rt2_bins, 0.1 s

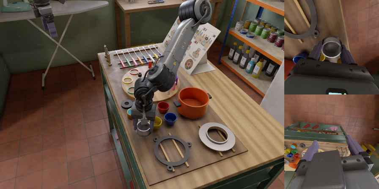R 554 -106 318, 0 0 -100, 0 -100 0, 94. L 409 465 60, 0 0 -100, 70 -72 0, 58. Base. Camera 745 921 735, -44 -61 -65, -81 58 0

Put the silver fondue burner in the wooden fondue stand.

0 128 128 128 128 128 128 0 123 123 134 128 128 128 117 128 128 128
